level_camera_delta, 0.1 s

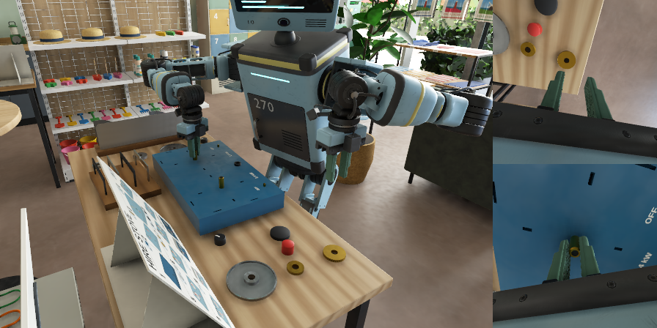R -184 524 1099, -1 100 0, 56 0 83, 15. L 220 400 720, 1 100 0, 87 -1 49, 30. Base. Camera 614, 0 46 89, 100 0 0

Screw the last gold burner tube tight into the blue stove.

R500500501500500500515 L500500500 B500500500
